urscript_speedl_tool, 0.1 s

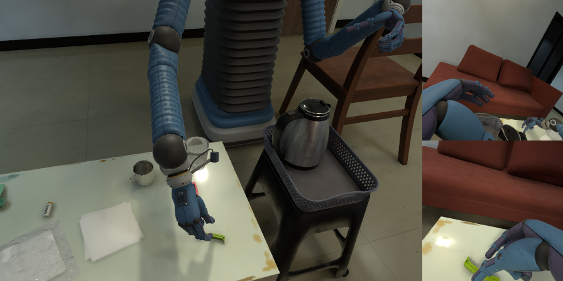R 23 691 430, 46 89 3, -6 6 -100, 16, tips 16 18 145, 15 63 142, 6 36 80, -9 31 70. L 479 331 874, -87 34 -36, -35 9 93, 116, tips 15 27 139, 23 -111 142, 6 -111 142, -11 -111 137. Camera 742, 2 66 75, 100 -4 0

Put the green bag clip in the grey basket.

speedl(in_tool([-0.042, 0.009, 0.094, 0.00, 0.00, 0.00]), a=5) # right
rq_move(224) # right
set_thumb([0.000, 0.000, 0.000]) # right
set_index([0.000, 0.000, 0.000]) # right
set_middle([0.000, 0.000, 0.000]) # right
set_ring([0.000, 0.000, 0.000]) # right
speedl(in_tool([0.000, 0.000, 0.000, 0.00, 0.00, 0.00]), a=5) # left
rq_move(0) # left
set_thumb([0.000, 0.000, 0.000]) # left
set_index([0.000, 0.000, 0.000]) # left
set_middle([0.000, 0.000, 0.000]) # left
set_ring([0.000, 0.000, 0.000]) # left
